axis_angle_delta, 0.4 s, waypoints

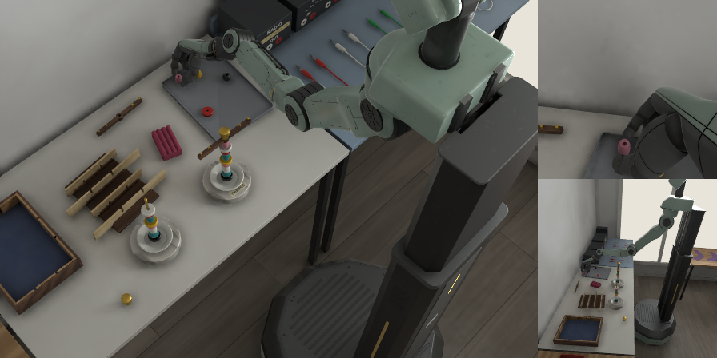R 807 -35 30, 11 49 -87, 97 -23 0, 16, tips 19 32 149, 21 81 150, 8 53 89, -13 48 80. Base. Camera -325 785 1726, 35 -38 -85, -71 -70 2

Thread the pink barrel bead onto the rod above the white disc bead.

position: 0.0 0.0 -0.1; rotation: -0.21 -0.64 -0.74 0.1; gripper: 1.1; thumb: 0.0 0.5 0.0; index: 0.0 -0.4 0.0; middle: 0.0 0.0 0.0; ring: 0.0 0.0 0.0
base: 0.0 0.0 0.0
